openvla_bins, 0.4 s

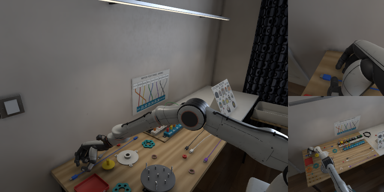R -337 382 916, -42 89 -19, -75 -23 62, 13, tips 24 42 154, 25 91 156, 9 62 106, -14 57 94, -30 55 85. Base. Camera 717, 1 -94 -35

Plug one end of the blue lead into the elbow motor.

124 131 123 128 128 128 24 128 128 128 128 128 128 128 128 128 128 128 128 128 128 128 128 128 128
